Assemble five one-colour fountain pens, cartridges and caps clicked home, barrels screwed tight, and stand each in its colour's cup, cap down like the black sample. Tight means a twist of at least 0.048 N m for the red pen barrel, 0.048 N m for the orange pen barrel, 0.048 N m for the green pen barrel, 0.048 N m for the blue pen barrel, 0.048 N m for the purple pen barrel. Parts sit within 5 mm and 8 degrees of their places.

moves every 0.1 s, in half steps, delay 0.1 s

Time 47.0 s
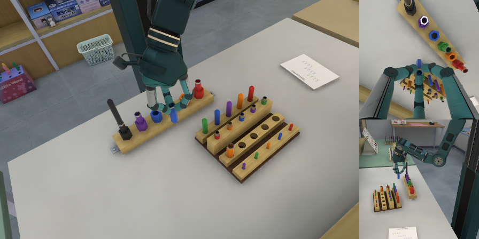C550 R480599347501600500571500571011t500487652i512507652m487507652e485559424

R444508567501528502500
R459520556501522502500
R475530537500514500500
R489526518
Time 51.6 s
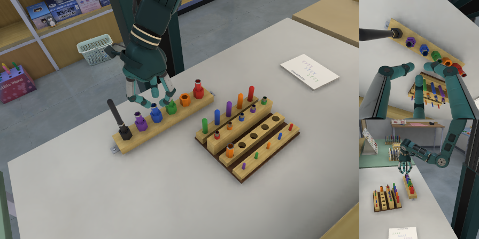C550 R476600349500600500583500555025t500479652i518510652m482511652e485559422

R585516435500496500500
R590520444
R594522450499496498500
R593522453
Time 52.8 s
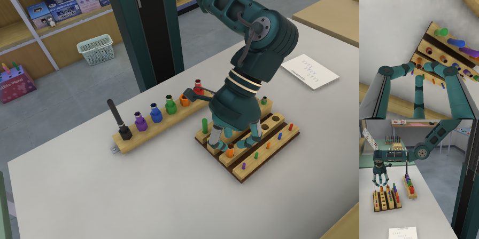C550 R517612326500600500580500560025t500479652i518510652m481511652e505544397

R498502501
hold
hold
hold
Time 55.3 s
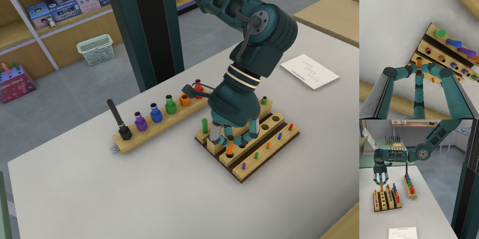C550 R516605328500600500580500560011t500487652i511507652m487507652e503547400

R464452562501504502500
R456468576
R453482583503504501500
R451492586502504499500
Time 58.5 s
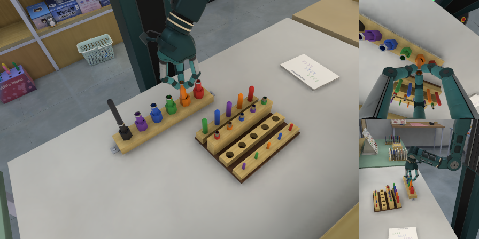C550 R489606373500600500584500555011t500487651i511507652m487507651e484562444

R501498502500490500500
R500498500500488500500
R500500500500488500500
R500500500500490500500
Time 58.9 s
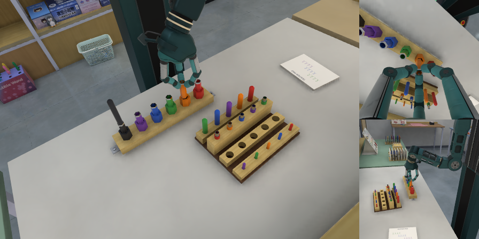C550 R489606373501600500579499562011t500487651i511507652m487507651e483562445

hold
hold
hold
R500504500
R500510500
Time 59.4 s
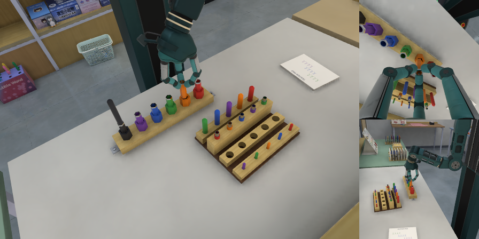C550 R489606373501600500578499563011t500487651i511507652m487507651e483562446

R500512500
R500512500
R500512500
R500512500
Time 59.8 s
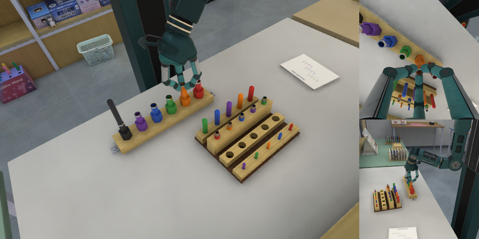C550 R489609373501600501578499563011t500487651i511507652m487507651e483562446

R500512500
R498512501
R498512501
R500514500
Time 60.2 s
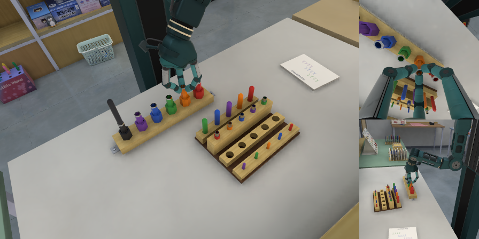C550 R489611374501600500578499563011t500487651i511507652m487507651e483562447

R499514498
R499514498
R499510498
hold
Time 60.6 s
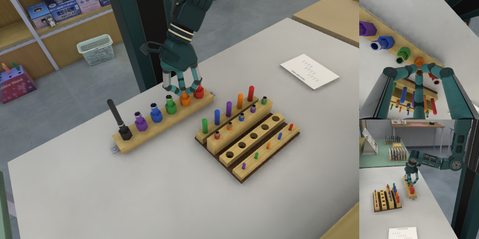C550 R489613374501600500578499563011t500487651i512507652m487507651e483562447

R499500498
hold
hold
hold
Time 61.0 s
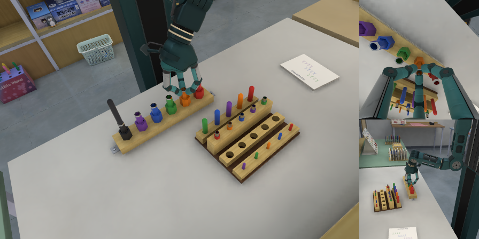C550 R489613374501600501578499563011t500487651i512507652m487507651e483562447

hold
hold
Rt500505498i493496497m507495497
R499500498498498501500t500501500i499500500m501500500
Rt500499500i501500500m499500500
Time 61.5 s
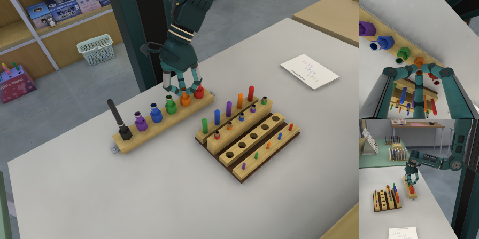C550 R489613374500600500577500563012t500486652i512507652m487508652e483562447

Rt500498500i501501500m499501500
R499500498t500498499i501501499m498501499
R500498500t500497500i502501500
R500494500t500497500i503502500m497502500
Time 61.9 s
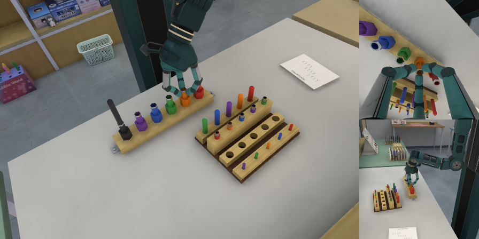C550 R489613373500600500577500564017t500484651i514508652m485509651e483562447

R500488500t500497500i503502500
R501466497t500497501i503502500
R505446493t500500501i500500501m501499501
R517442474500502500500t500502500i496498499m502499499
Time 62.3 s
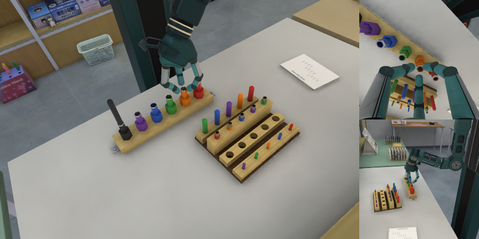C550 R490606373500600499577500564023t500480652i517510652m483510652e483562446

R532450451t500501500i499499500m501500500
R542474429m501500500
R547498417502502499500m500500501
R547514413500506500500
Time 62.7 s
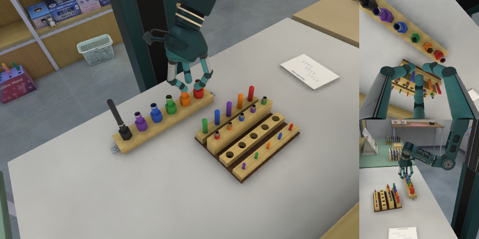C550 R498600359500600500578500563020t500482652i516509652m484509652e489561430

R545520414500506500500
R540526417500506500500
R536528422499506498500
R529528435497506499500
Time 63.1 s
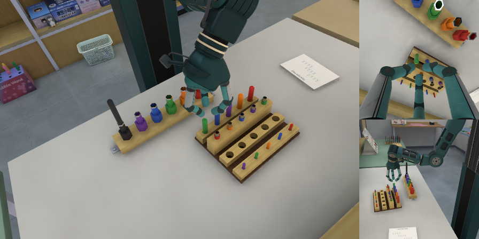C550 R507606342500600501581499559020t500482652i516509652m484509652e496555413

R520526454
R510520478
R503510494
R500504500
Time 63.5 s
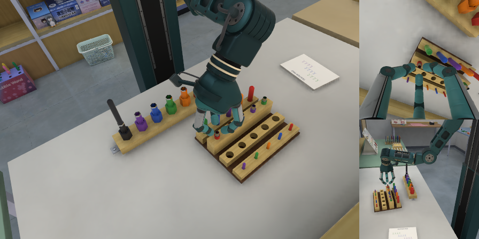C550 R509610335500600500582500558020t500482652i516509652m484509652e499552407

R498502501500502500500
hold
R500502500500500500500
hold
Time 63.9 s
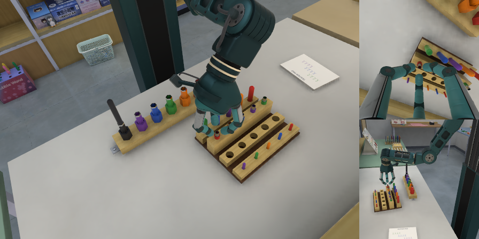C550 R509610335500600500582500557020t500482652i516509652m484509652e499552407

hold
R501506502
R501516502
R501522502
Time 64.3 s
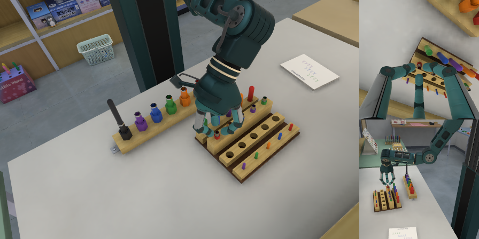C550 R509612336500600500582500557020t500482652i516509652m484509652e499552407

R500522500t500502500i498499500m502499500
R500516500t500504500i496498500m504498500
R500508500t500504500m504498500
R500504500t500504500i496498500m504497500
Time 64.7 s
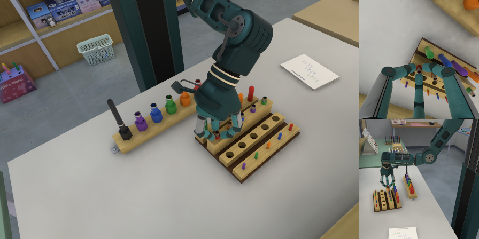C550 R509615336500600500582500557014t500485652i513508652m487508653e499552407

Rt500504500i496498500m505497500
Rt500504500i496498500
Rt500505500i496498500m500500499
Rt500503499i496498498m505497497
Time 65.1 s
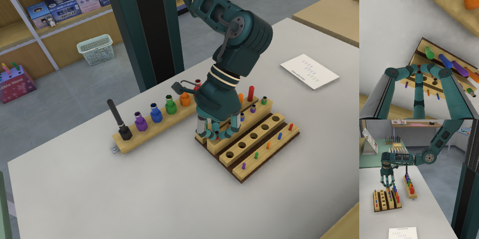C550 R510615336500600500582500557008t500488653i511506653m489506653e499552407

Rt500507496i490494494m511494494
Rt500508494i488493492m514492492
Rt500508495i489494493
Rm512493494
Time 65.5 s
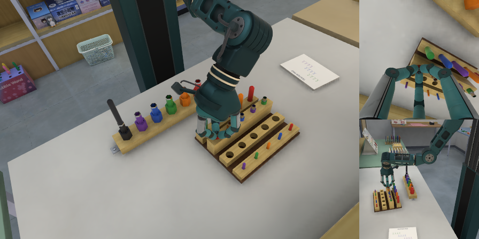C550 R510616336500600500582500557005t500489652i509505652m491505652e499552407

hold
hold
R500470500
R500440500
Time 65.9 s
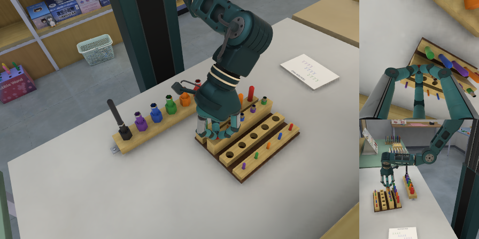C550 R510613336500600500582500557005t500489652i509505652m491505653e499552407

R500420504
R500414512t500509496i488493493m513492492
R500420532501496502500t500510495i487492492m515491491
R501436557501494502500t500511494i485492490m516491489
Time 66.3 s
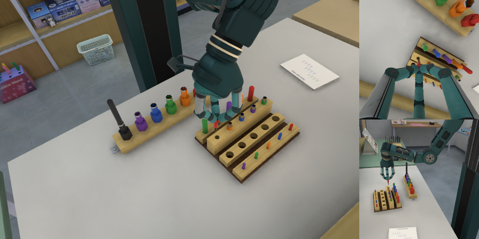C550 R510596339500600499582501558005t500489652i509505652m491505653e499553409

R501464585502494499500
R501488601502492499500
R493502608503492501500
R486508607503492501500
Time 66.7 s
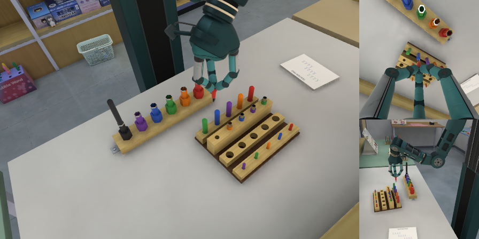C550 R509591358500600499578500562004t500489652i509505652m491505652e495559424

R473508601502494499500
R461508592500496500500
R461514573
R471520549503498501500
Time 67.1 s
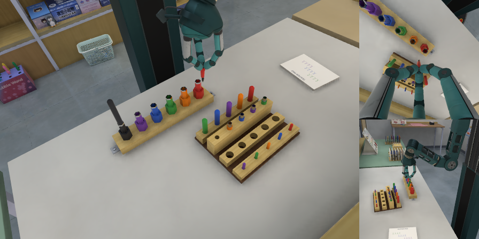C550 R502593378500600499576501565004t500489652i509505652m491505652e485562442

R484516525t500509495i488493493m513492492
Rt500507496i490494494m510494493
Rm510493494
R501502497t500508496
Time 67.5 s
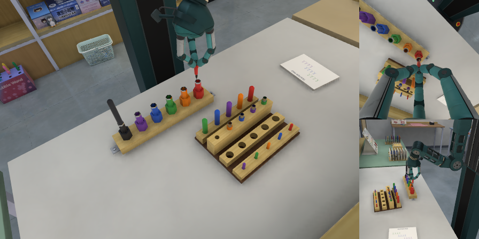C550 R500595381500600500576500565005t500489652i509505652m491505652e483562446

Rm511493494
hold
hold
R503506501
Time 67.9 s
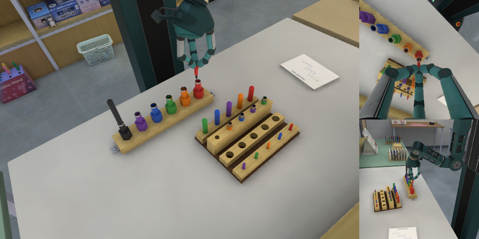C550 R500596381500600500576500565005t500489652i509505652m491505652e483562446

R504516500
R503522498
R502526499
R500534500
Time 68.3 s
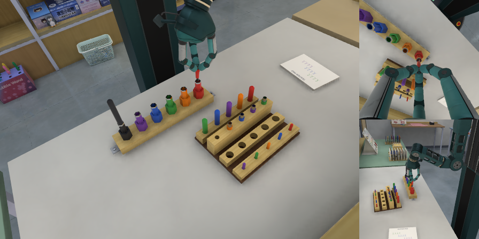C550 R501600381500600500576500565005t500489652i509505652m491505652e483562446

R500540500
R498534501
R500526500
R500520500
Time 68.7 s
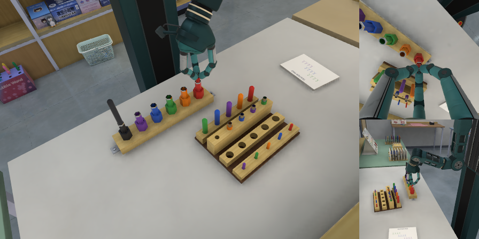C550 R501607381500600500576500565005t500489652i509505652m491505652e482562448

R500518500
R501518502m511492493
R501520502500500500500t500510495i489493493m513491491
Ri488493493
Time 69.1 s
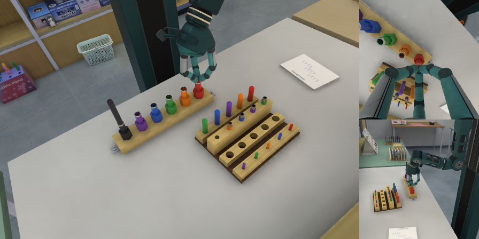C550 R501608381500600499576501565004t500489651i508505650m491505652e482562448

hold
Ri488493494
Ri489493494m512493493
R500518500t500507496i491495495m509495495
R500510500t500503499i497498499m503498499
R501500502t500499500i501500500m499500500
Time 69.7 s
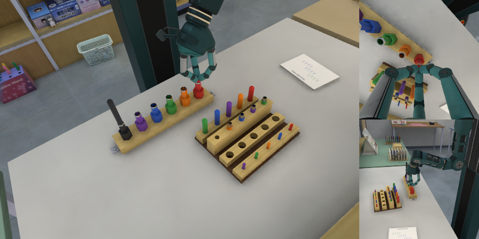C550 R501608381500600499576500565003t500489651i508505650m492504650e481562449

R500498500t500499500i501501500m499501500
Rt500498500i502501500m498501500
R500498500t500497500i502501500m497502500
R501496502t500496500i503502500m497502500
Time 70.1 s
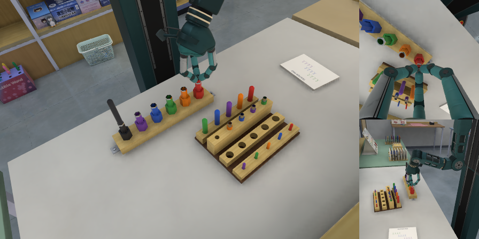C550 R501608381500600500576500565007t500487652i510506651m491505651e481562449

R501494502
R500488500m497502500
R501468497t500499500i502501501m497502501
R506446490t500499501i502501502
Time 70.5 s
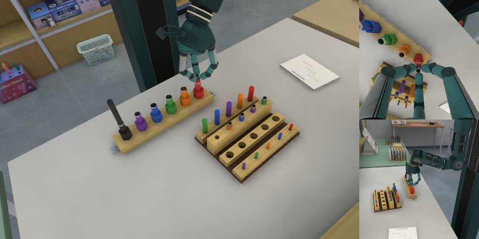C550 R501606381500600500576500565014t500483652i513507651m487507651e482562448

R518440471t500499501i502501502m498501502
R533452449i502501501m498501501
R543480427501504502500t500499500
R547506413500506500500
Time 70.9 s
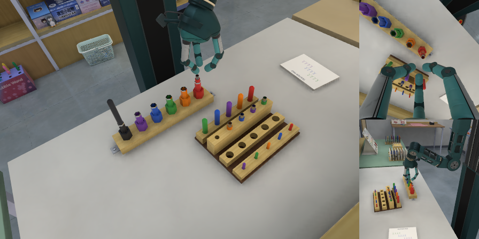C550 R505595373500600499576500565019t500482652i515509653m485509652e489562435

R543524411500506500500
R535534413500508500500
R528542417499508498500
R525544423499508498500
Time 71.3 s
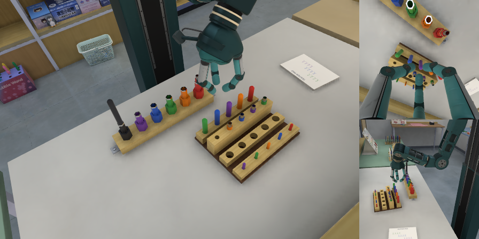C550 R514600354499600501579500561020t500482652i516509653m484509652e498557419

R520542438497508499500
R515536454497506499500
R508526477
R502512492
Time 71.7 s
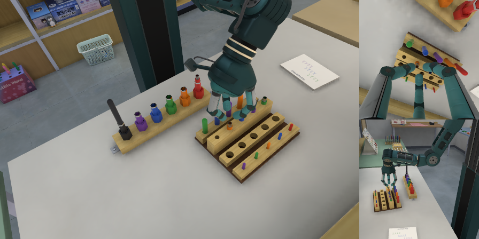C550 R518609342500600500582500557020t500482652i516509653m484509652e502553410

R498506501
hold
hold
hold
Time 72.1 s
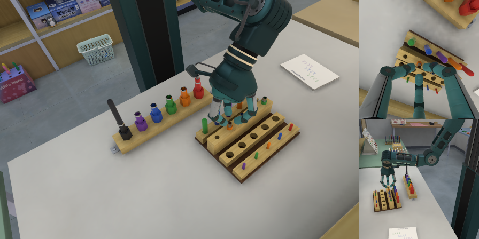C550 R518610342500600500582500557020t500482652i516509653m484509652e502553411

R501510502
R499518503
R498524504
R498524501t500503500i497499500m502499500
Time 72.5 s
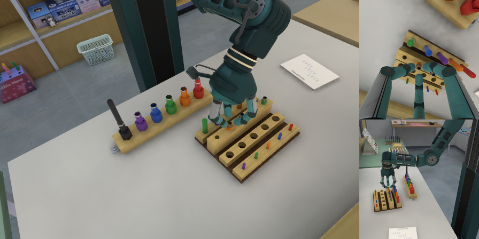C550 R518612342500600500582500557020t500482652i516509653m484509652e501553411

R500518500t500505500i496497500m504498500
R500508500
Rt500505500i495497500m504498500
R500502500t500505500i495497500m504498500
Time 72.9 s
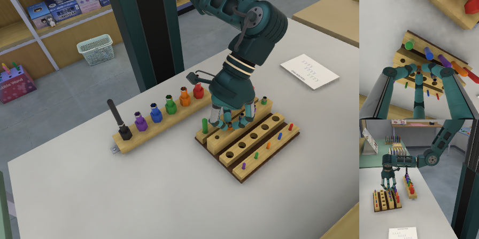C550 R518616343500600500582500557012t500486652i512507653m487507652e501553411

Rt500505500i495497500m499500500
Rt500499500i495497500
Rt500505497i494496496m507496496
Rt500510494i489494492m515492492
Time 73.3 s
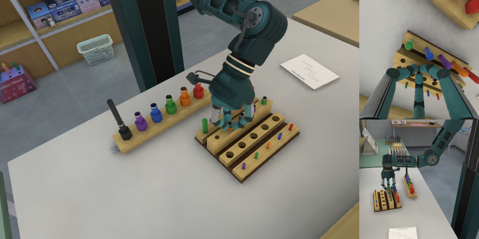C550 R518616343500600500582500557008t500488653i508505654m487508653e501553411

Rt500512494i487493491m517490491
Rt500509496i491495494m513492493
hold
R500500500
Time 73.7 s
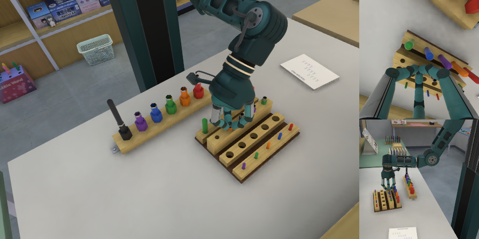C550 R518616343500600500582500557005t500489652i507504652m489507652e501553411

hold
R500496500
R500472500
R500446500501500502500
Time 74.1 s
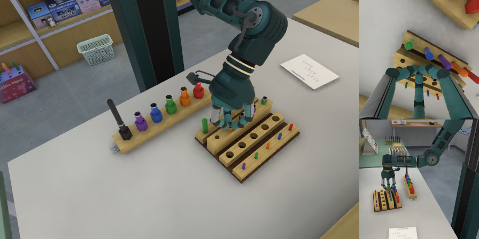C550 R518615343500600500582500557005t500489652i507504652m489507652e501553411

R498428501
R496420505t500510495i489495494m514491492
R481420515t500512494i488494493m515490491
R466430529t500513493i486493491m517489489
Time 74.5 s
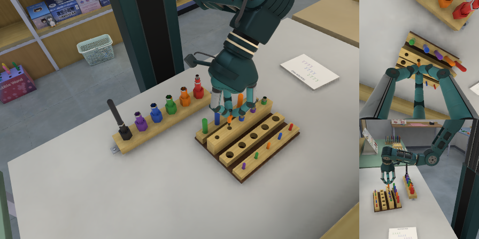C550 R517599343500600500582501557004t500490652i507504652m489507652e501553411

R449458548i487493491m517489489
R434484561m517488489
R427502570m516489490
R430508575t499512493i488494493m516489489
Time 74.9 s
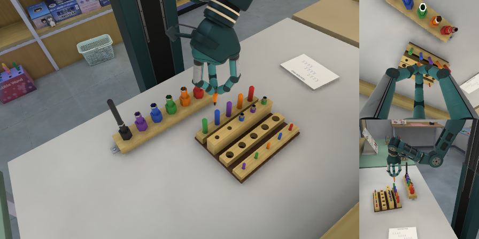C550 R505591354500600500582500557003t500490652i506503651m489507652e493559422

R437508578t499512493i489494493m516488489
R443506577t499512493i489495493m516488489
R457512562t499512493i488495493m517488489
R472518544t499512493i488495493m517488489
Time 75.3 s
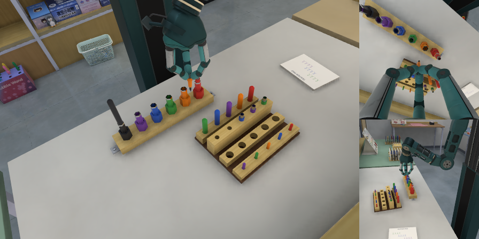C550 R492593370500600500582500557003t500490652i506503651m488507652e486562438

R487516521t499510495i491496495m514489491
R496508505t499508496i494498497m512490493
Rt499508496i493498497m512490493
Rt499509496i493498497m513489492
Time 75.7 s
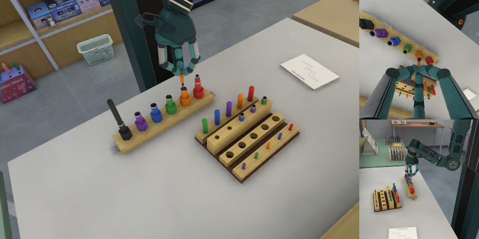C550 R490595374500600500582500557004t500490652i507504651m488507653e484562442

Rt499509496i493498497m514489491
Rt499509495i492497496m514489491
Rt499509495i492497496m514489491
Rt499509495i492498496m514489491
